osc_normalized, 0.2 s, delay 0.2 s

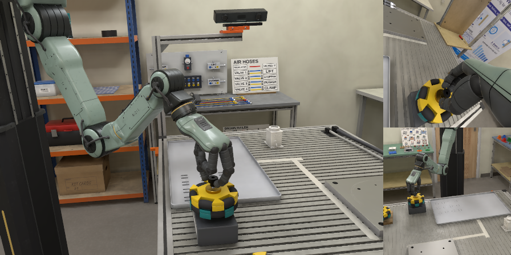R 623 -261 157, -1 -1 -100, 85 -53 0, 26, tips 19 34 148, 31 78 150, 8 79 149, -13 50 73. Base. Camera 687 -980 517, -15 94 -30, 99 14 -4

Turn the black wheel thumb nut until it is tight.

[0.000, -0.008, 0.000, 0.000, 0.002, 0.506, 0.55, 0.000, 0.000, 0.000, 0.000, 0.000, 0.000, 0.000, 0.000, 0.000, 0.000, -0.006, 0.004, 0.000, 0.000, 0.000]
